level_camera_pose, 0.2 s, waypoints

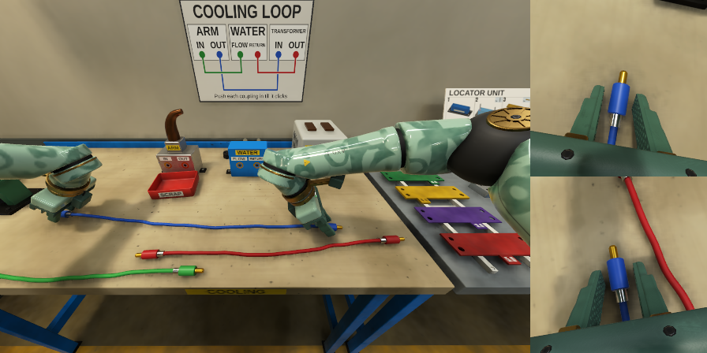R 157 357 292, 61 79 -4, -6 0 -100, 32. L -550 356 335, -65 76 3, 6 1 100, 32. Base. Head 0 35. Camera 376, 0 58 81, 100 0 0
R539589323561579496494500400032 L362589334435576503506501600032 B500500500 E500500

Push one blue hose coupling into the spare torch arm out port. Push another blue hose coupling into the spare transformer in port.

L363589334435576503506501600032
